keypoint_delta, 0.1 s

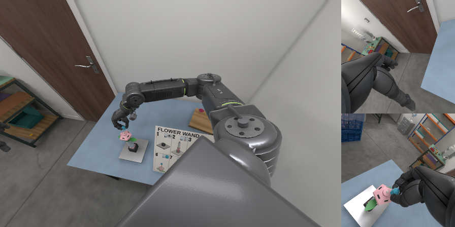R -223 470 291, 4 99 -10, -100 4 -7, 8, tips 13 29 104, 20 52 105, 4 48 105, -9 36 47, -18 35 43. L -505 317 159, 0 100 0, 70 0 -71, 81, tips 13 10 103, 18 -89 104, 3 -90 105, -11 -90 102, -24 -88 86. Base. Head -44 51. Camera 742, 0 78 62, 100 0 0

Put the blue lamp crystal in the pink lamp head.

R492505482485502522502501517t501511497i499493498m501496498r500500500l500500500 L500500500500500500500500500 B500500500
